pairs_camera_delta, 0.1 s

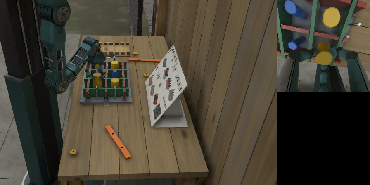R -235 -95 1721, -5 82 57, -24 55 -80, 40, tips 0 -27 152, 25 15 152, -24 14 152. Base. Camera 1054, 5 -81 -58

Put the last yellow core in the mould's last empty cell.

position x=-1 y=+5 z=+5 rotation rx=+0.4 ry=-0.1 rz=+0.0 grip=-15 thumb thumb_x=+0 thumb_y=+22 thumb_z=-10 index index_x=-31 index_y=-17 index_z=-17 middle middle_x=+31 middle_y=-16 middle_z=-18
